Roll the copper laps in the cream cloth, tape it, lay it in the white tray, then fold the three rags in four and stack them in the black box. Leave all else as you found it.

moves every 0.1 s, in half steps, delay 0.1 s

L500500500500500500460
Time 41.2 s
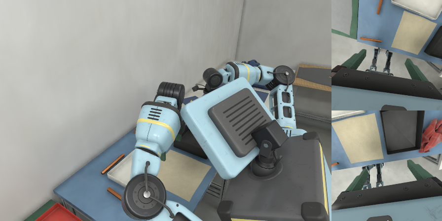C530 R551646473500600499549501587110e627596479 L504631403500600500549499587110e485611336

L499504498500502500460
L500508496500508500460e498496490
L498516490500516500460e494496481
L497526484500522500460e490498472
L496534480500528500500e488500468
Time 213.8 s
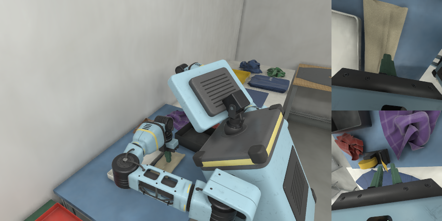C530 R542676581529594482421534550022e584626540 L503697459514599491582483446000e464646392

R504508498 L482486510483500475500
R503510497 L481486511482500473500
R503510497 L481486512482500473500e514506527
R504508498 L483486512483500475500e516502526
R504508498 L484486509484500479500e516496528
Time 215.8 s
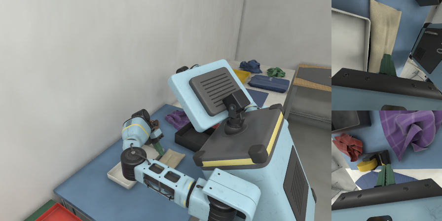C530 R543679580529594482421534550002e588627541 L495691463548582469568443455000e470648403

hold
hold
R500500500500500500504
hold
hold
hold
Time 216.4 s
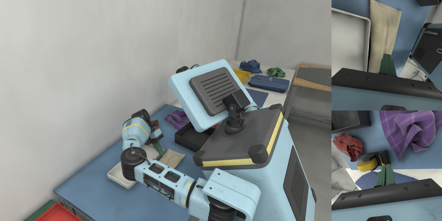C530 R543679580529594482421534550002e588627541 L495691463548582469568443455000e470648403

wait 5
R504496498
R508494494
R512492493
R514490492
R515490489
R515492489
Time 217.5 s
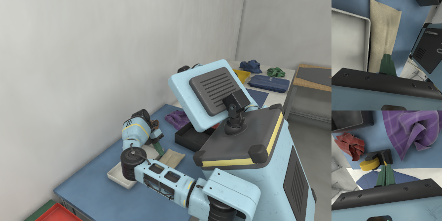C530 R545678578529594482421534551002e591625541 L495691463548582469568443455000e470648403

R516494491
R513496490e522506506
R513496490e522508506
R514496492e522510506
R512492493e519502503
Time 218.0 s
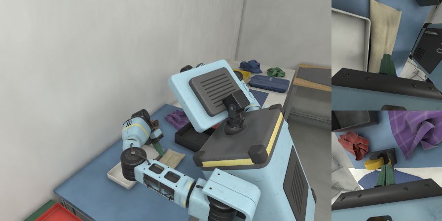C530 R550677576529594482421534551002e598625543 L495691463548582469568443455000e469648403

R510492493
R508490494
R510490493
R510488493
R508488494
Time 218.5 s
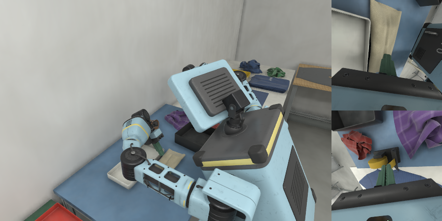C530 R553674574529594482421534551002e603625543 L495691463548582469568443455000e469648403

R507484497
R506482498
R503482497
R503484497
R504486498
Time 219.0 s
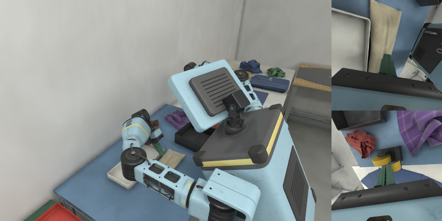C530 R554670573529594482421534551002e605624543 L495691463548582469568443455000e469648403

R504488498
hold
hold
hold
R497498488497500499500 L498500496501500502520
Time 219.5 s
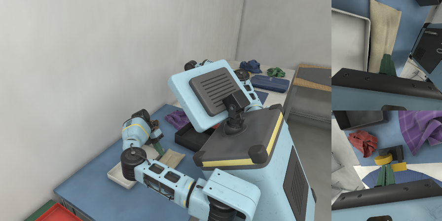C530 R555668572529594482421534551002e605623543 L495691463548582469568443455000e469648403

R494496470496500495500 L499502494502500506500
R490492446494500492500 L497506488507500510500
R485490426493502488500e493484494 L497508482507500512500
R483492416490502487500e487474490 L496508480508500514500
R482494412489500485500e483478490 L496508480511500515500
